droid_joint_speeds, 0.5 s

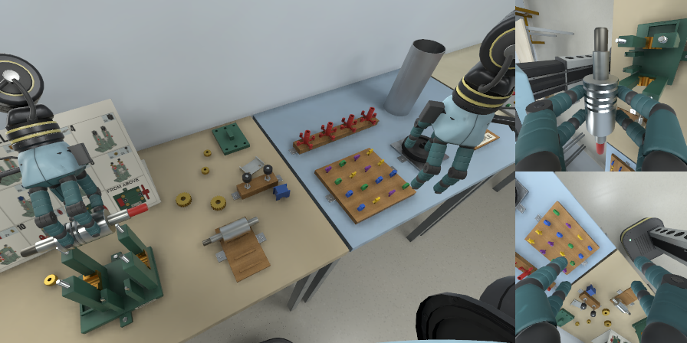R joints 109 99 -93 126 -83 104 58, 332 -398 1130, 0 0 -100, -87 50 0, 83, tips 19 -50 131, 19 50 131, -19 50 131, -19 -50 131. L joints 94 47 -94 93 -53 109 62, 376 191 1117, -62 -12 -77, 76 14 -63, 34, tips 18 24 130, 19 -26 131, -19 -26 131, -19 24 130. Torso joints 791. Base. Camera 127 -21 1485, 60 -17 -78, -28 -96 0

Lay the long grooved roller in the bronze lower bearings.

[0.00, 0.01, 0.00, 0.01, 0.00, 0.00, 0.00, 0.25, 0.000, 0.000, 0.000, 0.000, 0.000, 0.000, 0.000, 0.000, 0.000, 0.000, 0.000, 0.000, -0.20, -0.03, -0.09, -0.16, -0.11, -0.08, -0.22, 0.83, 0.000, 0.000, 0.000, 0.000, 0.000, 0.000, 0.000, 0.000, 0.000, 0.000, 0.000, 0.000, 0.000, 0.000, 0.000, 0.000]
